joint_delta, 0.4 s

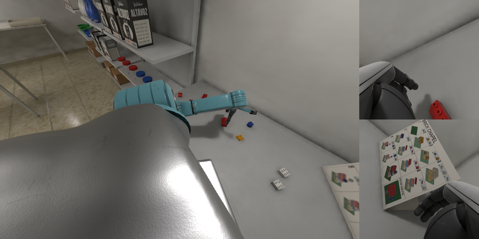R joints 90 77 -80 125 -111 61 -145, 469 -300 237, 0 0 -100, 96 29 0, 51, tips 15 14 124, 21 80 125, 4 79 125. L joints 18 43 -5 101 10 -92 69, 470 494 69, 0 0 -100, -46 -89 0, 70, tips 15 12 123, 16 -101 125, 6 -43 74. Torso joints 292. Base. Head 78 49. Camera 91 76 584, 14 65 -75, 98 -21 0

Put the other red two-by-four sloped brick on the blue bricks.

R500500500500500500500501t500499500i500500500m500500500 L483483490472484543508486t500490501i499504500m500500500
